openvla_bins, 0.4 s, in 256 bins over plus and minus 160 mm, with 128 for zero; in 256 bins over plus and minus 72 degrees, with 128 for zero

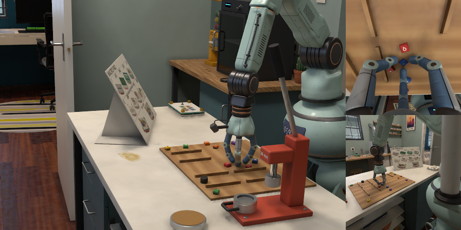R 209 144 1633, -2 96 27, 22 -26 94, 28, tips 0 -22 147, 19 11 147, -19 11 146. Base. Camera 590, 2 -96 -26

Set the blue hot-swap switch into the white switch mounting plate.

128 130 128 128 128 128 47 128 130 128 126 127 129 130 128 128 128 128 128
